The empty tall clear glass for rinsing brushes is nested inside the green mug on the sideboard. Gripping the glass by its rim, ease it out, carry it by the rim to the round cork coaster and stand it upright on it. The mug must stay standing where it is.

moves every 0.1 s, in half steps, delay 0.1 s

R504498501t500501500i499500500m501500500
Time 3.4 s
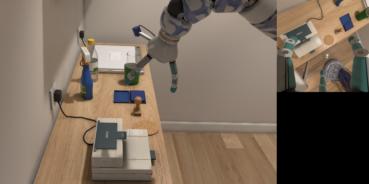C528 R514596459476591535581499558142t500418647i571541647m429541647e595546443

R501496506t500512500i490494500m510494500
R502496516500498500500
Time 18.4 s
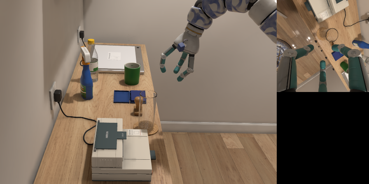C528 R536608494468595499445482581056t500464647i531518646m469518646e612557459

hold
hold
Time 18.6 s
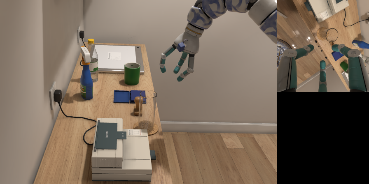C528 R536608494468595499445482581056t500464647i531518646m469518646e612557459

hold
hold
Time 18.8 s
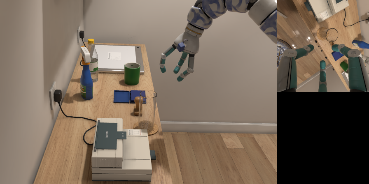C528 R536608494468595499445482581056t500464647i531518646m469518646e612557459

hold
hold
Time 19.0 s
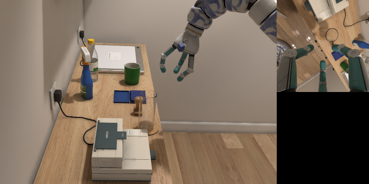C528 R536608494468595499445482581056t500464647i531518646m469518646e612557459

done
